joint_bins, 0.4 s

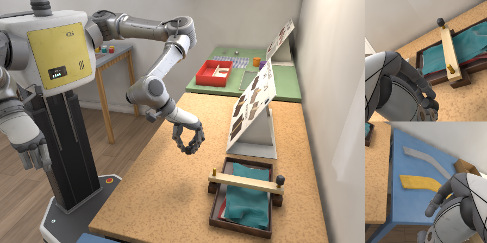R joints 66 93 -65 134 -122 68 -103, 485 -323 203, 3 -1 -100, 98 -17 3, 14, tips 16 30 122, 18 72 124, 7 47 80, -11 43 71. L joints 87 30 -94 99 58 -92 130, 682 39 126, 0 1 -100, -77 -63 -1, 15, tips 16 -34 134, 26 -65 135, 6 -65 135, -11 -59 132. Torso joints 723. Base. Camera 1093 -516 627, -53 68 -50, 80 60 -3

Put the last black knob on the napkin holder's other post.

127 127 127 129 125 128 130 33 128 128 128 128 128 128 128 128 128 128 128 128 126 98 129 45 139 141 106 1 128 128 129 128 128 128 128 128 128 128 128 128 132 128 128 128
